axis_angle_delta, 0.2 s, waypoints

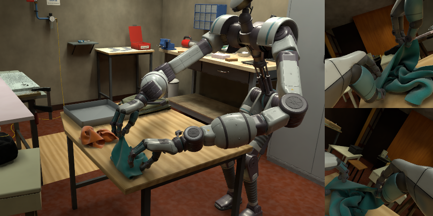R 969 113 843, 41 12 -90, 89 14 43, 0, tips 22 51 152, 30 70 154, 6 67 153. L 967 257 759, 56 -28 -78, -80 8 -60, 40, tips 21 -28 153, 30 -88 154, 6 -88 154. Base. Camera 1522 1250 1372, -53 -79 -31, -83 55 3

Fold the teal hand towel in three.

right position: -0.2 0.1 0.3; thumb: 0.3 2.6 -1.2; index: -0.1 -1.8 -0.8; middle: 0.1 -0.8 -0.4
left position: 0.0 -0.2 -0.1; rotation: -0.65 0.52 -0.55 4.4; gripper: 4.0; thumb: 0.0 0.0 0.0; index: 0.0 0.0 0.0; middle: 0.0 0.0 0.0
base: 0.0 0.0 0.0
